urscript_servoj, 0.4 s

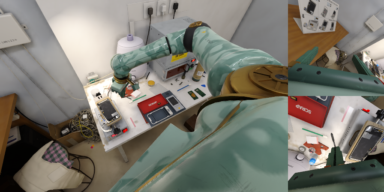R joints 83 52 -103 99 95 -75 53, 482 -281 140, 12 3 -99, -33 95 -1, 3. L joints -7 116 -82 135 -59 -86 28, 239 457 247, 91 -6 -41, 10 -93 36, 110. Torso joints 375. Base. Head -46 51. Camera 106 -55 655, 43 -45 -78, -72 -69 0
servoj([1.4533, 0.9129, -1.7951, 1.7200, 1.6626, -1.3058, 0.9226]) # right
rq_move(248) # right
servoj([-0.1275, 2.0249, -1.4376, 2.3511, -1.0303, -1.5060, 0.4887]) # left
rq_move(0) # left
set_torso([0.375])
set_base([0.000, 0.000, 0.0000])
set_head([-0.8071, 0.8956])

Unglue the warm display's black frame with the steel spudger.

servoj([1.4095, 0.9855, -1.7532, 1.7911, 1.7449, -1.3604, 0.0664]) # right
rq_move(255) # right
set_head([-0.8058, 0.8956])
